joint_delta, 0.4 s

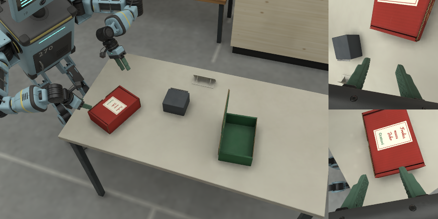R joints 105 40 -69 91 -78 79 -42, 555 -133 181, 0 53 -85, 100 0 0, 60. L joints 113 43 -81 121 -120 90 -13, 531 165 185, 52 0 -85, -85 -2 -52, 50. Torso joints 405. Base. Camera 1635 -564 1445, -47 41 -78, 73 68 -7

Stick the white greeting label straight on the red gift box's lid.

R522562512511549540465500 L500500500499500500500500 B500500500
